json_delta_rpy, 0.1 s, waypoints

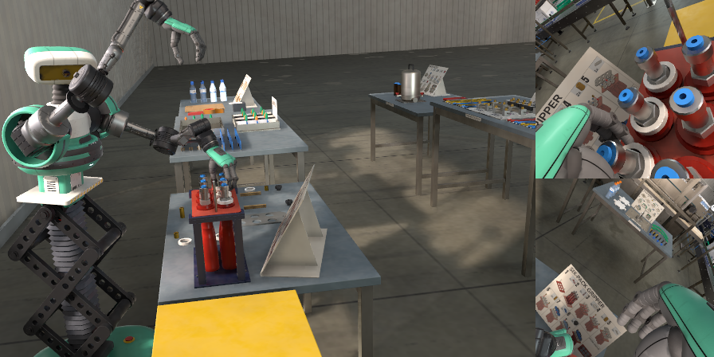R 503 -31 693, 6 1 -100, 96 27 6, 38, tips 15 20 124, 21 74 125, 4 73 125, -13 74 122, -28 76 109. L 575 -14 259, 0 0 -100, -87 49 0, 44, tips 15 -14 124, 24 -74 125, 6 -73 125, -10 -43 56, -22 -41 51. Base. Camera 1000 -1754 799, -15 95 -28, 99 14 -5

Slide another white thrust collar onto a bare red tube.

{"right": {"position": {"x": -0.2, "y": -0.2, "z": -0.6}, "thumb": {"thumb_x": -0.1, "thumb_y": 0.1, "thumb_z": -0.3}, "index": {"index_x": 0.0, "index_y": -0.2, "index_z": 0.0}, "middle": {"middle_x": 0.0, "middle_y": -0.2, "middle_z": 0.0}, "ring": {"ring_x": 0.0, "ring_y": -0.1, "ring_z": 0.0}, "little": {"little_x": 0.0, "little_y": 0.2, "little_z": 0.0}}, "left": {"position": {"x": -0.4, "y": -0.5, "z": -0.1}, "rotation": {"roll": -0.1, "pitch": -0.1, "yaw": 0.0}, "grip": 0.54, "thumb": {"thumb_x": -0.1, "thumb_y": 4.5, "thumb_z": 0.0}, "index": {"index_x": 0.0, "index_y": -3.5, "index_z": 0.1}, "middle": {"middle_x": 0.0, "middle_y": -3.4, "middle_z": 0.2}, "ring": {"ring_x": 0.7, "ring_y": 0.5, "ring_z": 0.2}, "little": {"little_x": 0.7, "little_y": 0.0, "little_z": 0.9}}, "base": {"forward": 0.0, "left": 0.2, "turn_left": 0.0}}
